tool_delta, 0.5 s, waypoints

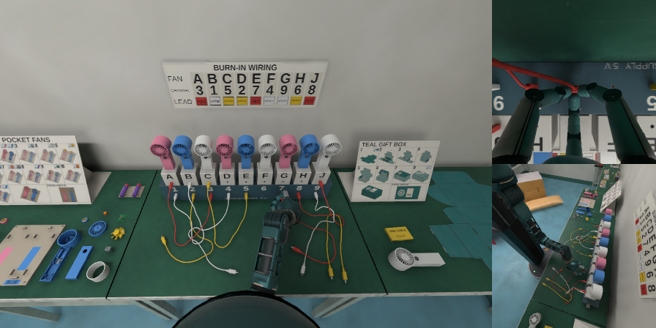R 151 694 488, 0 45 89, -87 -45 22, 2, tips 0 -12 150, 12 7 150, -2 1 145. Base. Head 0 46. Camera 757, 0 72 70, 100 0 0

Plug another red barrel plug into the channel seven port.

R503498506500500500505t502522485i475478477m507496496 B500500500
